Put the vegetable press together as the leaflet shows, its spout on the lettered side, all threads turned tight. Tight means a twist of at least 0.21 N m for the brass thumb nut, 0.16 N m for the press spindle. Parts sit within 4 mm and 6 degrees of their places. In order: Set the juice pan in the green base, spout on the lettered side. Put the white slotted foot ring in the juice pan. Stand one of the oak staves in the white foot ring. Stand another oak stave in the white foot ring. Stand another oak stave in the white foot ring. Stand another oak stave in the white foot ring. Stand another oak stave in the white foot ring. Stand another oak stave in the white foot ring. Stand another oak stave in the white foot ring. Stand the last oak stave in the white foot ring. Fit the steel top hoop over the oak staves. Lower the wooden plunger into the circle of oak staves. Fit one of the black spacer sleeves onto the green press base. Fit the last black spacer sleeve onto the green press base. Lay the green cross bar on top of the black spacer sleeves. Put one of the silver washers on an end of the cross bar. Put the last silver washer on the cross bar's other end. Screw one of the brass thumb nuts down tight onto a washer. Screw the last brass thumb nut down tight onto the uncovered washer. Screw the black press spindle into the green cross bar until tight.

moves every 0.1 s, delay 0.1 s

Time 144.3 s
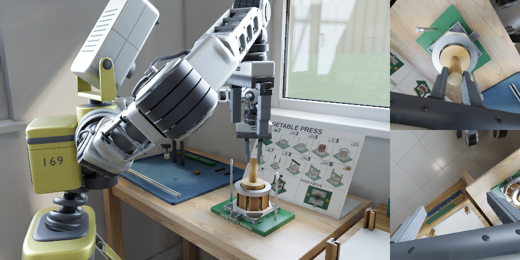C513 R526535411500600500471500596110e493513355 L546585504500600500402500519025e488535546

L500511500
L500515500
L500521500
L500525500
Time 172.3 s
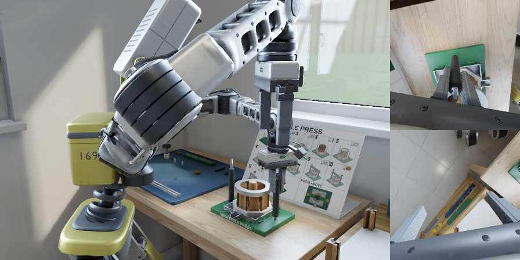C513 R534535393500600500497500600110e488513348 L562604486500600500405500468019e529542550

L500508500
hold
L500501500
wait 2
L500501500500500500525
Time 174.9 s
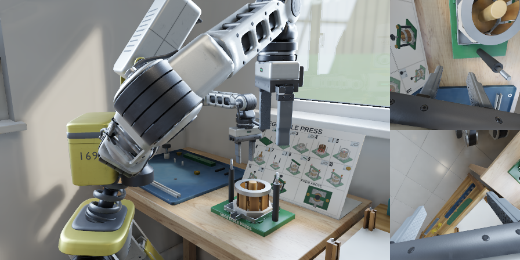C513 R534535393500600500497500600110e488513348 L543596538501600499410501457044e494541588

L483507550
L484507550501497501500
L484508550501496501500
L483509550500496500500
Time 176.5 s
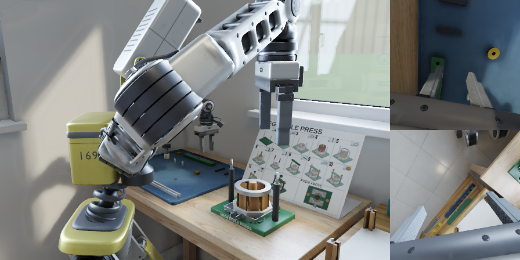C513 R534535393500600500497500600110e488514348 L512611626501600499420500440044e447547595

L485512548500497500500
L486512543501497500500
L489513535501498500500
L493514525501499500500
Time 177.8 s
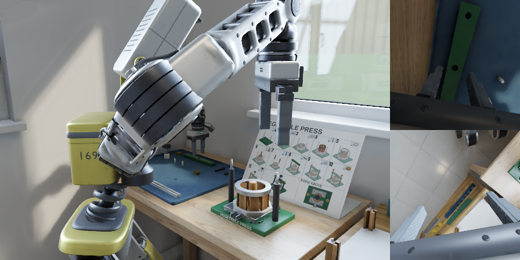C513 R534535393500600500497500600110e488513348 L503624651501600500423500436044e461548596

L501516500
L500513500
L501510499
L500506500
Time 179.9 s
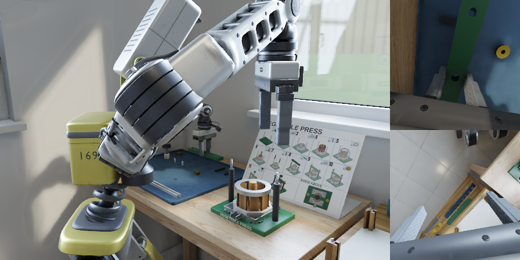C513 R534535393500600500497500600110e488513348 L511616625501600501424501435032e447546595

L512482451e496502500
L513482451e501501500
L513483451e506501501
L514484451
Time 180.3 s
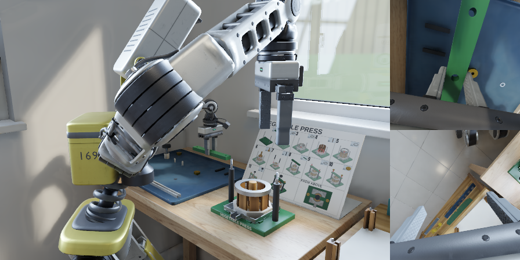C513 R534535393500600500497500600110e488513348 L517608603501600501424501435032e445546595

L513484451
L513484451
L513484451
L513484451
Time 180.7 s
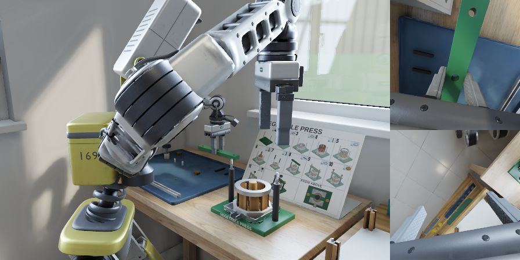C513 R534535393500600500497500600110e488514348 L523601582501600500424501435032e451546595

L513484451
L513485451
L513485451
L513485451e542495492
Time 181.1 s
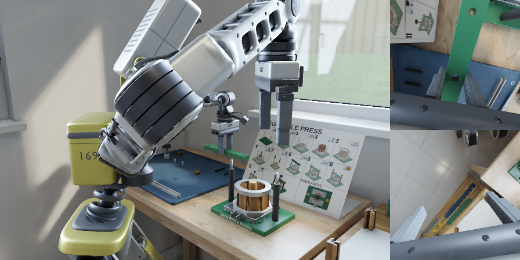C513 R534535393500600500497500600110e488514348 L530594560500600500424500435032e465545596

L514485451500499500500e543492490
L513486451e546492486
L513486451e546492482
L513486451499500500500e545491478
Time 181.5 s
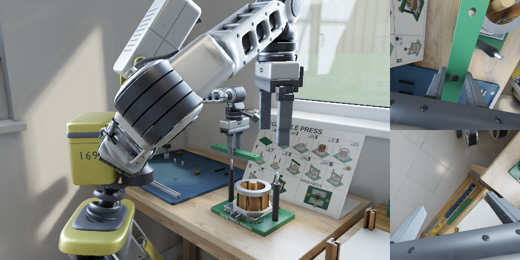C513 R534535393500600500497500600110e488513348 L536588538500600500425500434032e485543592

L513487451e543491475
L514488451e542489470
L513489454
L510492459
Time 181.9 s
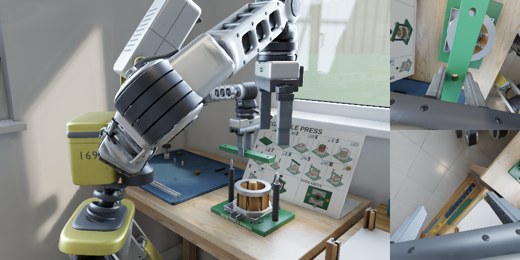C513 R534535393500600500497500600110e488513348 L542583517500600500425500434032e505538581

L508497469
L506504480
L503506489
L501503496
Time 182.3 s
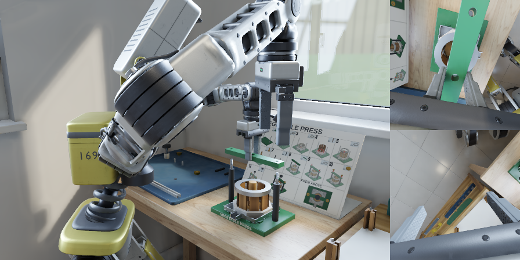C513 R534535393500600500497500600110e488513348 L546583505500600500425500434032e516537570

hold
hold
L500505500
L499510500500499500500
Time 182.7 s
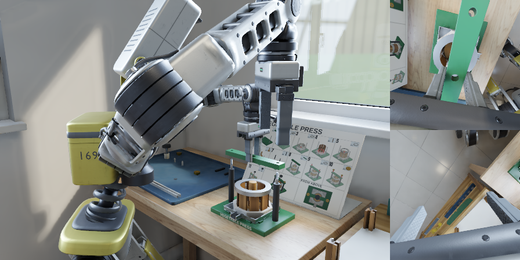C513 R534535393500600500497500600110e488513348 L546584504501600500425500434032e516537570

L499509500
L500506500
L500505500
L500506500
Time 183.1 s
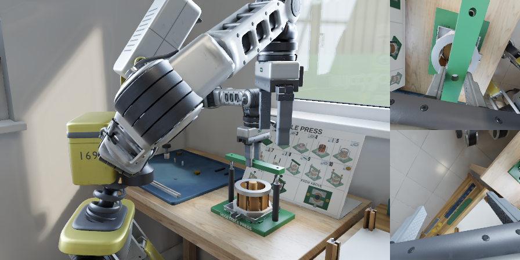C513 R534535393500600500497500600110e488513348 L546588504500600500425500433032e516539570

L500509500
L500512500
L500513500
L500512500
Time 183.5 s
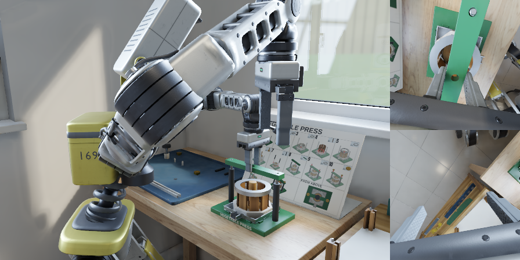C513 R534535393500600500497500600110e488513348 L546593504500600500425500433032e516541570

L500509500
L500505500
L500502500
hold
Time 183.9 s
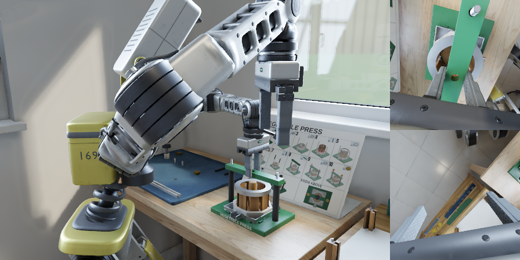C513 R534535393500600500497500600110e488513348 L546596504501600500425500433032e516543570

hold
L500502500500500500512
hold
hold
hold
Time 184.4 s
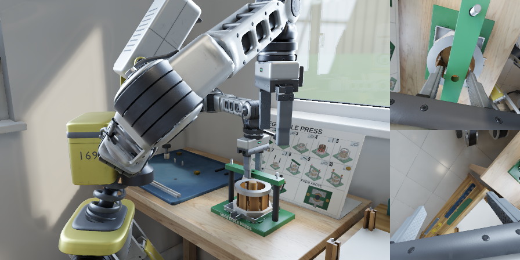C513 R534535393500600500497500600110e488513348 L546597504500600500425500433044e516543570

L499493500
L499481500
L500477504
L500481510
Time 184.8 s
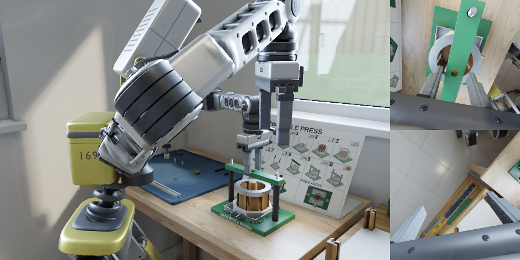C513 R534535393500600500497500600110e488513348 L546592504501600500425500434044e516542570

L499488521
L497494532
L495500541
L492504547500501500500
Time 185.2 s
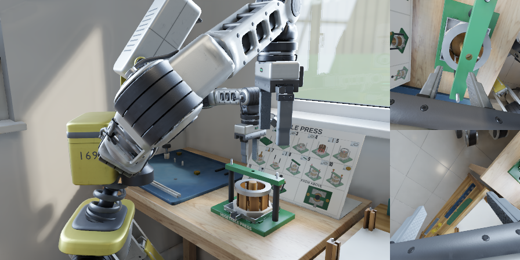C513 R534535393500600500497500600110e488513348 L545587515501600500425500433044e510540576

L489507550e458504530
L486509550e455503527
L483510549
L481511547
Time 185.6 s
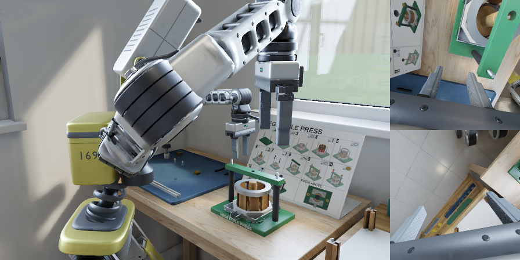C513 R534536393500600500497500600110e488514348 L539591537501600499425500434044e492542589

L478512546
L474514544
L471515541501501501500
L469515539
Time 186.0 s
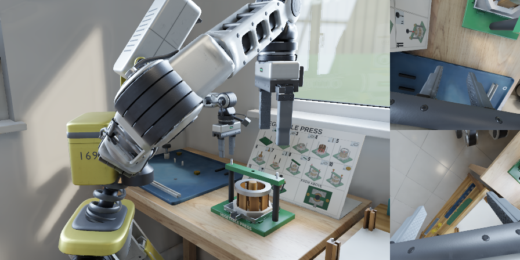C513 R534535393500600500497500600110e488514348 L528596557501600499425500434044e469545595

L466516536
L463516534500500500500
L461516531e447501491
L460518529500501500500e449501487
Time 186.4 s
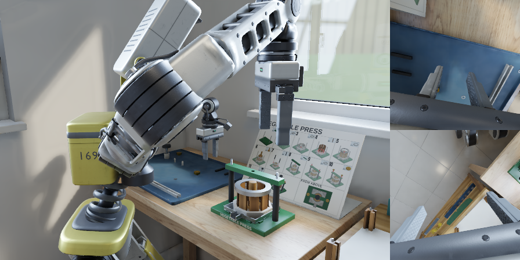C513 R534535393500600500497500600110e488514348 L512604573500600500424500435044e446545595

L459518526e451500484
L457518523
L456520520
L457521518
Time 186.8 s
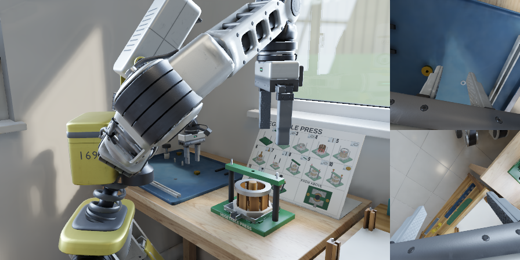C513 R534535393500600500497500600110e488513348 L493612583501600499423500436044e424545587

L462521515e471498479
L469520510e479501483
L479520507
L490519503
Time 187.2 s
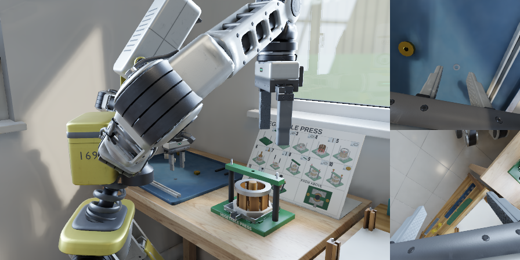C513 R534535393500600500497500600110e488513348 L477621589501600499423500436044e410543577

L497515501
hold
hold
hold
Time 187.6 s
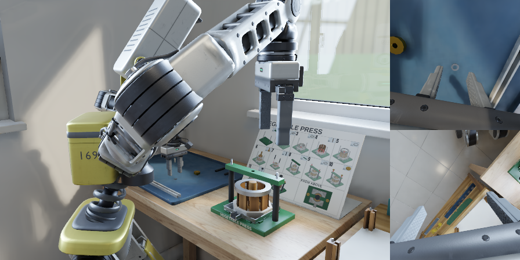C513 R534535393500600500497500600110e488513348 L476626589501600500423500436044e410543577

L501508499500501500479
L501516498
L501515499e505506504
L501510500e501506502
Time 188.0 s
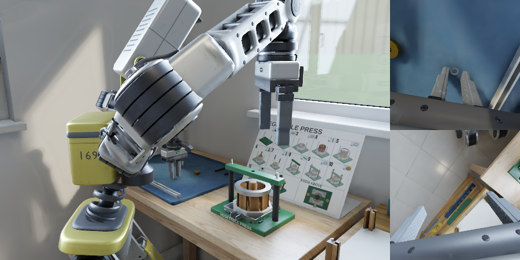C513 R534535393500600500497500600110e488513348 L476631589500600499423500436023e411544578

hold
L500501500
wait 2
L500500500500500500477
hold
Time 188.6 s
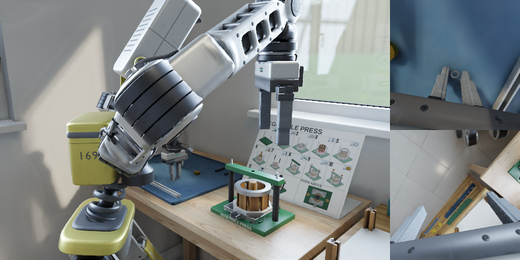C513 R534535393500600500497500600110e488513348 L476632589501600500423500436023e412546578

hold
hold
L501495499
L504486499
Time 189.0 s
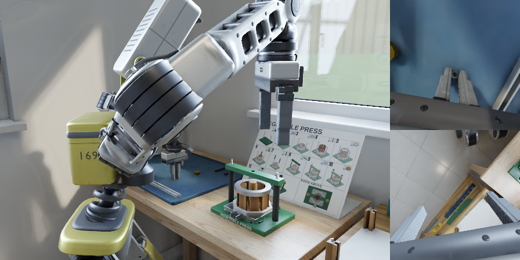C513 R534535393500600500497500600110e488513348 L476632589501600500423500436014e412546578

L511481496
L522481492500501500500
L533482488e523505516
L541480485e530509520
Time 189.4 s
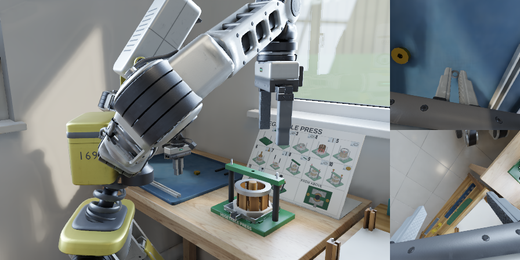C513 R534535393500600500497500600110e488513348 L481625587501600500423500437014e414544580

L544479482500501500500
L545479479
L544480477500501500500
L543480475
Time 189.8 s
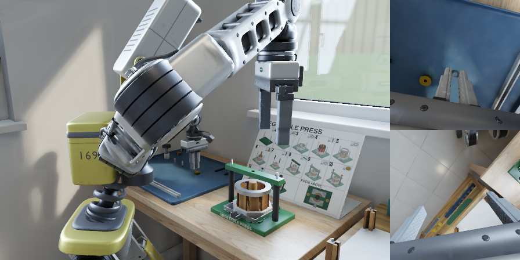C513 R534535393500600500497500600110e488513348 L500616580500600500422500438014e430547590

L542480473500501500500
L540480471
L539480469500501499500
L537480467
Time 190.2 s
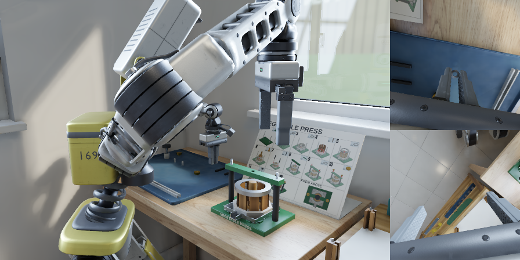C513 R534535393500600500497500600110e488513348 L519607568500600500421500439014e453546596

L535481464499501500500
L533481462499502500500
L531481461e550490486
L529481459500501500500e549488483
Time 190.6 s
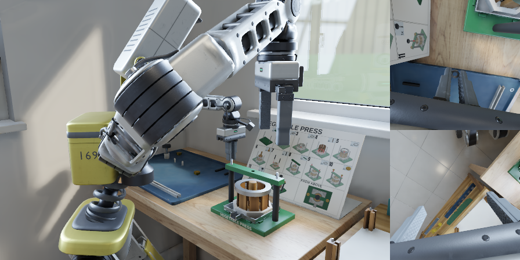C513 R534535393500600500497500600110e488513348 L535598553500600499420500440014e476545594

L526482457e547489479
L523483455500501500500e544489476
L522482454e541488473
L519482453500501499500e538487470
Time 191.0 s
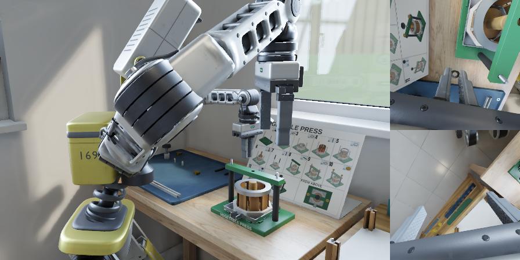C513 R534535393500600500497500600110e488513348 L548590534500600500419500441014e498539585

L516484452
L515485451499501500500
L513486450499502500500
L510487450
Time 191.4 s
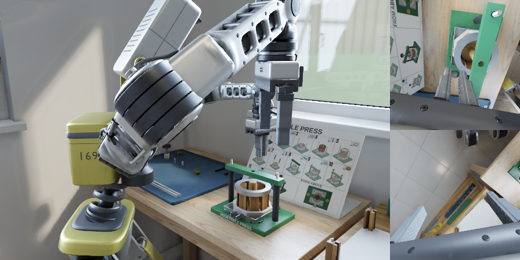C513 R534535393500600500497500600110e488514348 L556583512500600500418500442014e514534571

L507490454
L505494461
L503501473500501499500
L501510485
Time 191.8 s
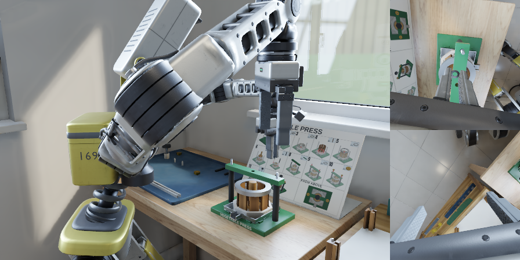C513 R534535393500600500497500600110e488514348 L560578492500600500418500443014e525531555

L500512494
hold
hold
hold
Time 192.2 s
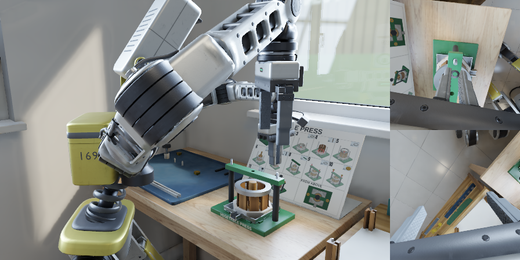C513 R534535393500600500497500600110e488514348 L560582488501600500417501444014e527532552

hold
hold
L501501501
hold
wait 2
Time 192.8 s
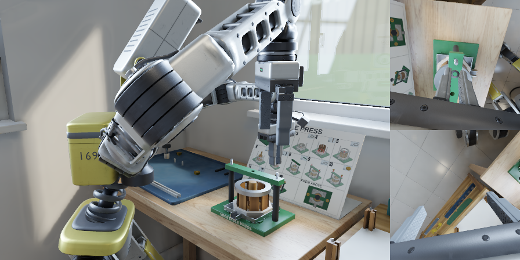C513 R534535393500600500497500600110e488514348 L560582488501600500417501444014e527533552

L502506496
L504513493
L503514495
L501510498
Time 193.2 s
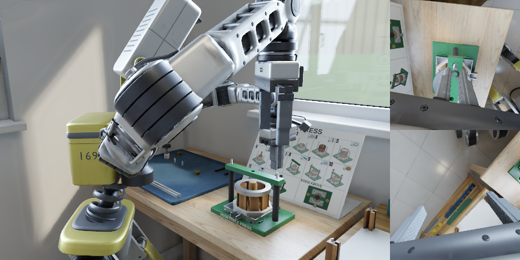C513 R534535393500600500497500600110e488514348 L561585487501600500417500444014e527534551

L500508499
L500508500
L500509500
L500510500
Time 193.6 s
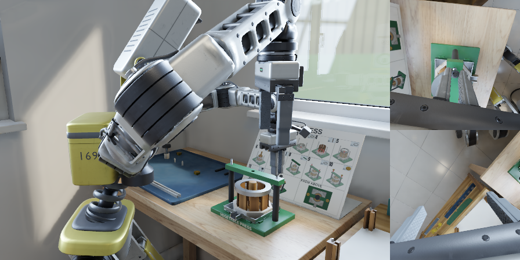C513 R534535393500600500497500600110e488514348 L562589486501600500417501444014e528536550

L500509500e500500500
L500507500
L500504500
hold
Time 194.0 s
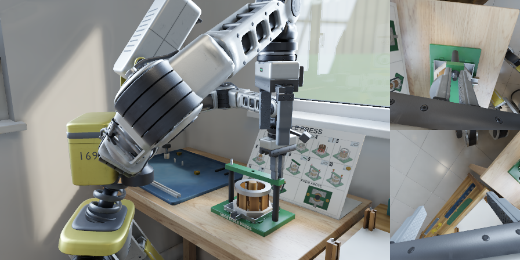C513 R534535393500600500497500600110e488514348 L562593486501600500417501444014e528537551

hold
L500500500500500500514
hold
hold
hold
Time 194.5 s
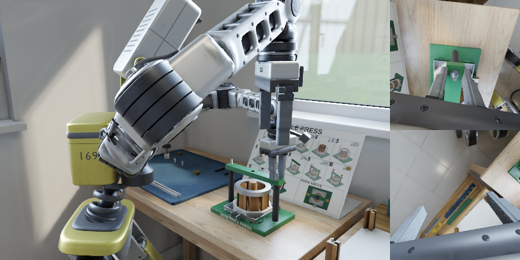C513 R534535393500600500497500600110e488514348 L562593486501600500417501444028e528537551

L500495500
L500485500
L500478500
L498478502500501500500
